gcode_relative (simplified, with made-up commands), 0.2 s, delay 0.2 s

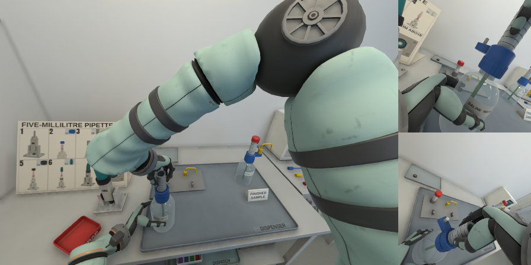R 476 -74 218, 0 -1 -100, 52 -85 0, 20, tips 12 23 104, 18 56 105, 3 55 105. L 474 -68 69, -11 -96 -26, -99 11 1, 75, tips 13 3 105, 18 -86 105, 4 -83 106. Base. Head -25 18. Camera 181 -37 541, 79 -40 -47, -41 -91 8

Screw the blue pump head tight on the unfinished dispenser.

T1 G91 G1 X0.2 Y0.1 Z0.3 A-0.1 B0.0 C3.7 S24.8
T1 M100 (thumb) -0.2 -2.0 0.2
T1 M100 (index) 0.2 2.0 0.3
T1 M100 (middle) -0.2 2.2 0.1
T2 G91 G1 X0.0 Y0.0 Z0.0 A0.0 B0.0 C0.0 S59.9
